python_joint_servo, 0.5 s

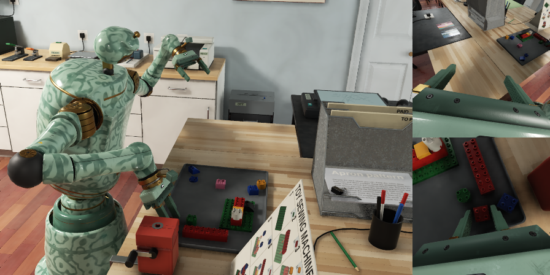R joints 110 94 -103 137 -144 80 37, 461 -397 28, 47 -8 -88, -18 -98 0, 42. L joints 7 64 63 130 -107 108 -45, 415 378 263, 67 -48 -56, -64 -76 -11, 110. Torso joints 167. Base. Camera 677 -1387 720, -11 91 -39, 99 13 2
right.servo_j([1.928, 1.632, -1.789, 2.384, -2.516, 1.403, 0.641])
right.gripper.move(0.042)
left.servo_j([0.125, 1.125, 1.093, 2.270, -1.859, 1.877, -0.789])
left.gripper.move(0.110)
torso.move(0.167)
base.move(0.000, 0.000, 0.000)

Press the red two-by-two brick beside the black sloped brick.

right.servo_j([1.921, 1.630, -1.795, 2.381, -2.522, 1.393, 0.649])
right.gripper.move(0.002)
